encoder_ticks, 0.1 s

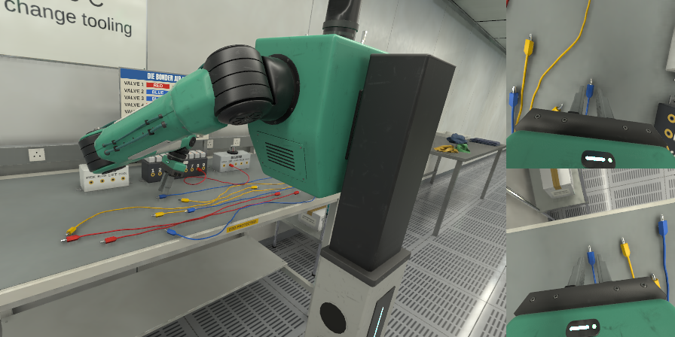R joints 81 62 -111 76 -108 68 -67, 595 -608 34, 0 -35 -94, -100 -1 1, 22. L joints 59 23 -77 87 51 -105 148, 596 149 34, 1 35 -94, 100 -2 0, 22. Torso joints 735. Base. Camera -343 573 457, 70 -65 -29, -65 -75 11
2973,2754,789,2915,815,2824,1285,22,2715,2315,1173,3035,2624,853,3730,22,735,0,0,2048

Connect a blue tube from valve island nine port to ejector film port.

2957,2747,788,2904,814,2808,1289,22,2704,2308,1173,3017,2616,862,3740,22,736,0,0,2048
